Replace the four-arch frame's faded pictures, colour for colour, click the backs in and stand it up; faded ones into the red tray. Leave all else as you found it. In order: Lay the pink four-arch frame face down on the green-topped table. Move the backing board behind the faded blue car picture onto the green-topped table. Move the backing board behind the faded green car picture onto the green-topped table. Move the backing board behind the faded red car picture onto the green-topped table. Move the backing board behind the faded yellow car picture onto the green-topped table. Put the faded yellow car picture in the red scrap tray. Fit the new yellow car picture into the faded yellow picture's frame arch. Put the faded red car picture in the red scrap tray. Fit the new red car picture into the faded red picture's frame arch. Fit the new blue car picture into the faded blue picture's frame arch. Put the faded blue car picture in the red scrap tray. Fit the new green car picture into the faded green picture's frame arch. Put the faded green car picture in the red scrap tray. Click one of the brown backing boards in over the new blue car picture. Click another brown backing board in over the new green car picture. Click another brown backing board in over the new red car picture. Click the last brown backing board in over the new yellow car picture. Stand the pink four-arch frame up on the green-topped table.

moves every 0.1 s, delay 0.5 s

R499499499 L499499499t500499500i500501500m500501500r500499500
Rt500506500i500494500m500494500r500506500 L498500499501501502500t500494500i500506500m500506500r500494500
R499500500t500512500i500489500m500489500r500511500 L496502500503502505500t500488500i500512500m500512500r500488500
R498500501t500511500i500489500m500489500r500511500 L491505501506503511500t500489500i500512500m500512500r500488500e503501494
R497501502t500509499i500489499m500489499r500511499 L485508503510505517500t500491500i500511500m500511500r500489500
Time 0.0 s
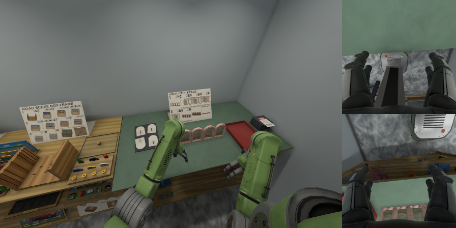C539 R593654314500600500401500488126t518426647i518574647m482574647r482426647e555619253 L506654333500600500599500512126t518574647i518426647m482426647r482574647e471619269 E493539

R496501504500501500500t500506500i500489500m500489500r500511500 L481507505513508523500t500494500i500511500m500511500r500489500
R496502505t500505500i500489500m500489500r500511500 L479504506516511528500t500495500i500511500m500511500r500489500
R495502507t500506500i500495500m500495500r500505500 L480497507518512531500t500495500i500509500m500509500r500491500
R495503507500501501500t500507500i500496500m500496500r500504500 L481492507519513531500t500493500i500504500m500504500r500496500
R494502509t500508500i500496500m500496500r500504500 L484486506519514531500t500492500i500503500m500503500r500497500
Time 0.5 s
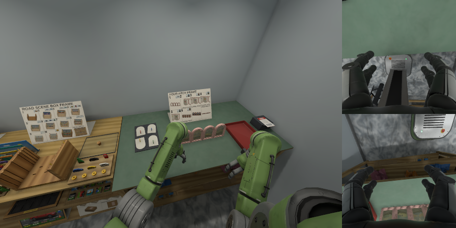C539 R593655315500600500401500488109t518438647i518562647m482562647r482438647e555620254 L503656333490599506599510509108t518562647i518438647m482438647r482562647e472619268 E493539

R492503511500502501500t500500501i500492500m500492500r500508500 L486482504519514531500t500498500i500508500m500508500r500492500
R491503513t500512500i500473497m500473497r500527497 L489478503520515530500t500487500i500527497m500527497r500473497
R490503514500502501500t500501500i500499500m500499500r500501500 L491476501520516530500t500499500i500499500m500499500r500501500
R489502515499502501500t500509499i500492500m500492500r500508500 L492475499519517529500t500499500i500493500m500493500r500507500
R488501516499503501500t500497500i500513501m500513501r500487501 L493476498518518529500
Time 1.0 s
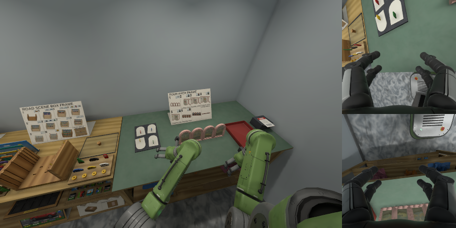C539 R591656319499600499401499490088t518448647i518551647m482551647r482449647e556621256 L492655338449577538584555500086t518553647i518450647m482450647r482550647e474624259 E493539

R487499516500503502500t500498500 L492479498517520529500
R487498516500503502500t500496500 L492482499515523528500
R486497516500503502500 L490487503512526526500
R486496515499504502500 L490491509508529523500
R486494514499504502500 L494495515505532518500
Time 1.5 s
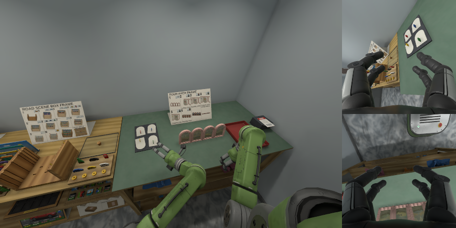C539 R586658326498600498400497493067t518456647i518539647m482539647r482461647e557622261 L487642341437528573547588506075t518547647i518456647m482456647r482544647e469632247 E493539

R486493513500504502500 L500496519501534512500
R486492513500504502500 L506495520500535507500
R487492512500504502500 L511490519500535503500
R488492513499503502500 L512487517500536500500
R488493512499503502500 L510485513500536500500
